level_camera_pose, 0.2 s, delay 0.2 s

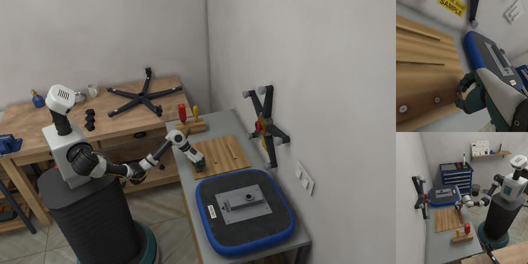R -87 1292 1254, 0 100 0, 90 0 -43, 20, tips 15 29 124, 24 64 125, 6 64 125, -10 41 66, -21 39 59. Base. Camera 1337, -4 64 77, 100 7 0
R478823564500600500590500457020t500500500i500500500m500500500r500500500l500500500 B500500500

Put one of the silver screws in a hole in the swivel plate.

R478825563500600500590500457020m500501500
